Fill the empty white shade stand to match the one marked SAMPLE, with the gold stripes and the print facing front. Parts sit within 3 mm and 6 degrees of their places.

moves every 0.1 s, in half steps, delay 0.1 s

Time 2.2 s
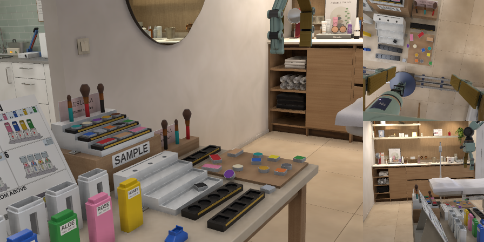C515 R572533542500600500560500580176e606373458

hold
R500504500
R500514500e500514500
R500530500e500530500
R500544500e500544500
R500554500e498548504
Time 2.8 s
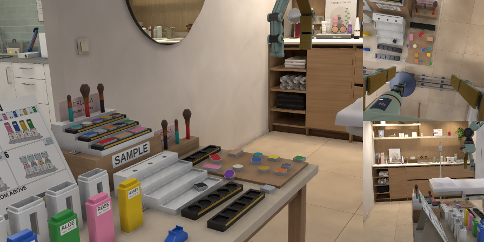C515 R572536542500600500560500580176e606376459

R500554500e498548504
R500550500e500546502
R500544500e500544500
R500542500e500542498
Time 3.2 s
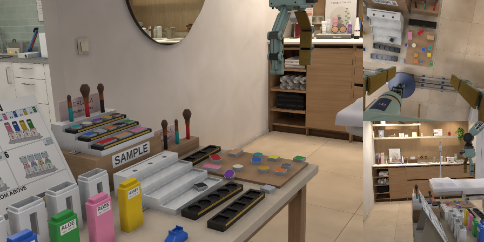C515 R572547542500600500560500580176e605385459

R500542500e500542498
R500544500e500544500
R500544500e500544500
R500544500e500544500
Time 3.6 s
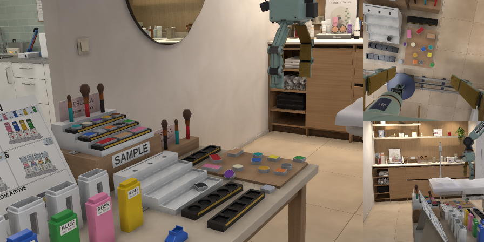C515 R572556542500600500560500580176e605394459

R500542500e500542498
R500536500e503542494
R500524500e503534490
hold
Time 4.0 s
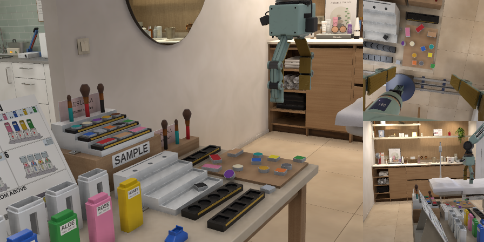C515 R572564543500600500560500580176e606403459

hold
hold
hold
hold
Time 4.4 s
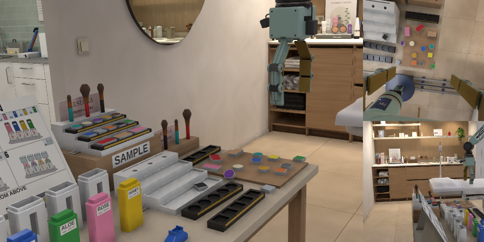C515 R572565542500600500560500580176e606405458

R489494487500500500460
R477490469498500498460
R457504441497500494460
R441528423493500491460
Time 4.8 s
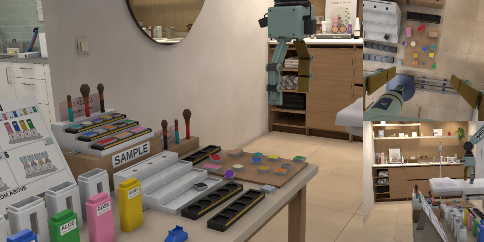C515 R570564540500600500560500580174e605405456

R432546411489498489460
R434550410487498486460
R434552410487500486460
R434554412487500488460
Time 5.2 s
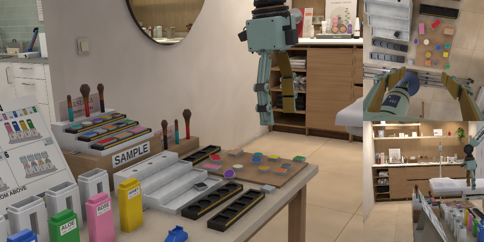C515 R557572523509599495559499580119e595406455

R436556412485500488460
R436558412485500488469
R434558414485500488500
R436556412485500490500
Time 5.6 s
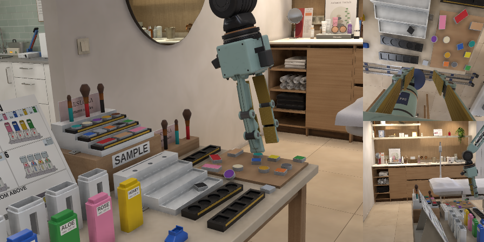C515 R544583505520597488559498581061e579411457

R434558414487500490500
R437558416489500493500
R449552434490502497500
R467542454
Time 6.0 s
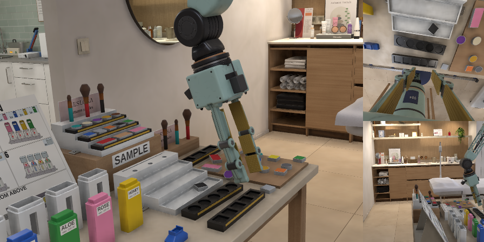C515 R531594487529594482558497581059e561420457

R484526478496502504500
R495514493
hold
hold
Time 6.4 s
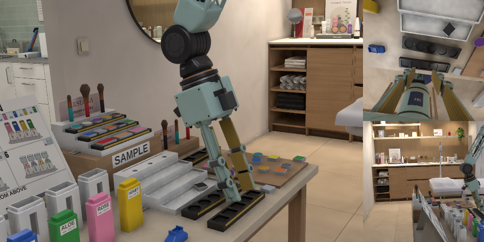C515 R527601481530593480559499581059e554423458

hold
hold
hold
hold
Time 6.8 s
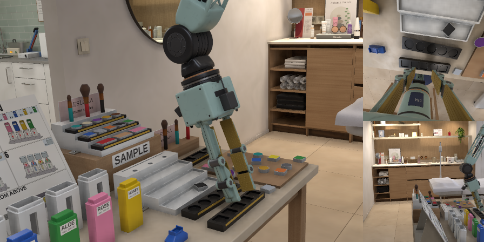C515 R527601481529594479559500581059e554423458

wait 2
R500520500
R498536502
R498536502500498500500
R500518500
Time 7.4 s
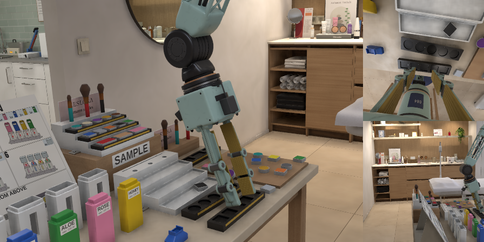C515 R527604481529593479559500581059e552425460

hold
R500502500
hold
R500500500500500500477
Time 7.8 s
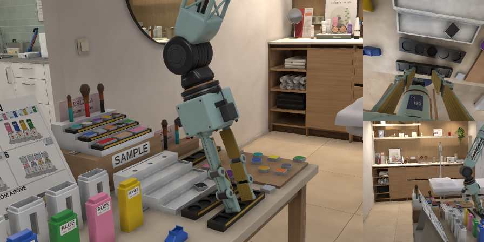C515 R526607481529594479559500581059e551427461

hold
hold
hold
hold
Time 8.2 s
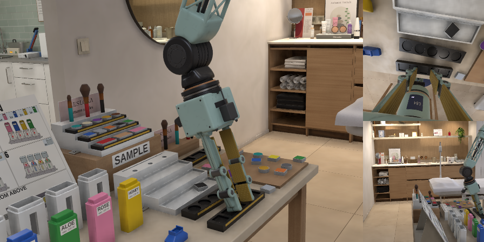C515 R526607481529594479559500581047e551427461

hold
R498490502
R495472505
R478454520502500502500
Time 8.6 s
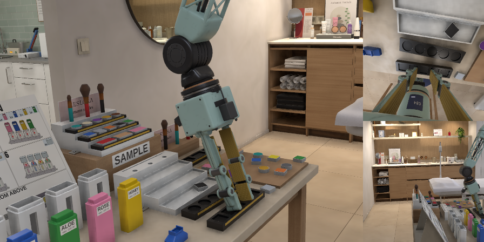C515 R526606481529594479559500581046e551426461

R450444545504502504500
R428448564503502506500
R415462575503500506500
R410478578505500507500
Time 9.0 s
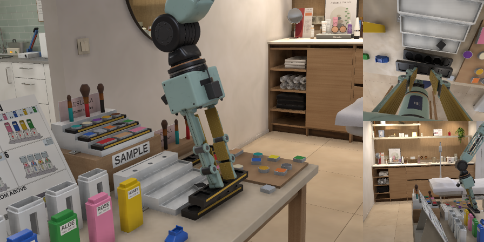C515 R516595491525595481559500581046e554424459

R408488582505500509500
R417496575505500509500
R428504562505500509500
R449514542
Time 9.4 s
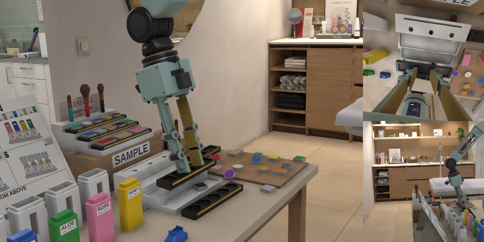C515 R498592506522596482559501581046e548430465

R471520525
R487518511
hold
hold
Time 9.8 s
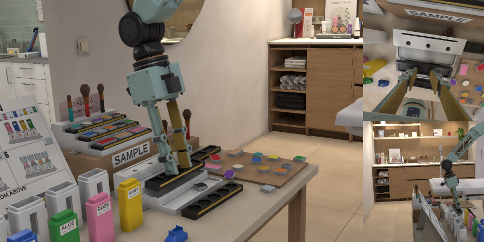C515 R493595511520597484559501581046e544435469

hold
R500512500
R500520500
R500522500
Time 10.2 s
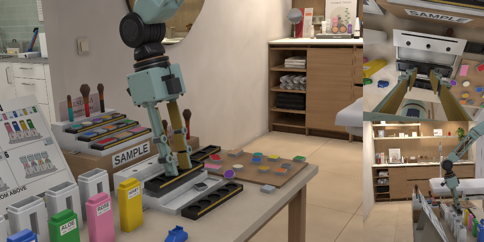C515 R493597511520597484559501581046e544435469

R500512500
R502506502
hold
R504504500
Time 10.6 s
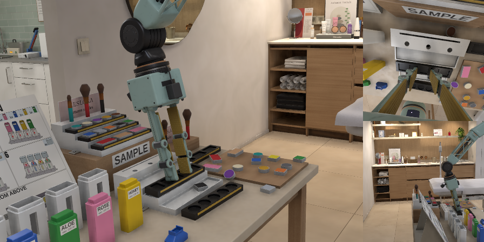C515 R493599511520597484559501581046e543437470

R502504498500500498500
R500508500497500490500
R496512504490500481510
R494512503492500481507
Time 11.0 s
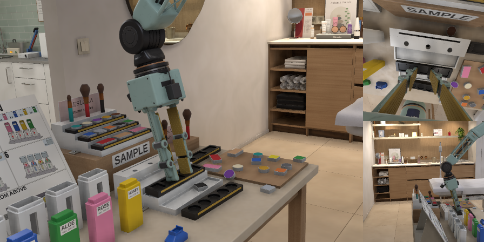C515 R493599511522596482559501581046e542438471

hold
hold
hold
hold
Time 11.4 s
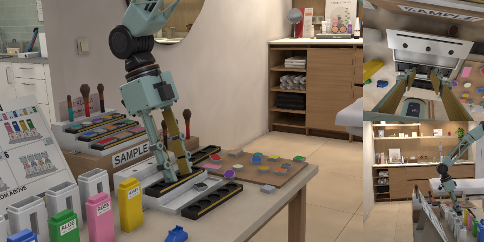C515 R492600511528594479559500581053e537443474

R502486500
R509470495
R538466472500504500500
R569478448500506500503
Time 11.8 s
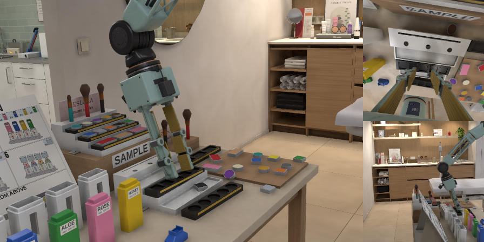C515 R493596511528594479559500581053e539441473

R589496432500508500500
R587510432500508500500
R567526447498506498500
R544530467498504498500
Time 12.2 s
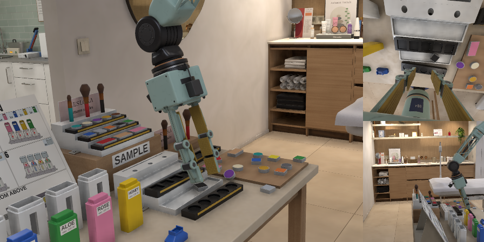C515 R510597498526594479564500577056e549430466

R520526486
R507512495
R498504500
hold
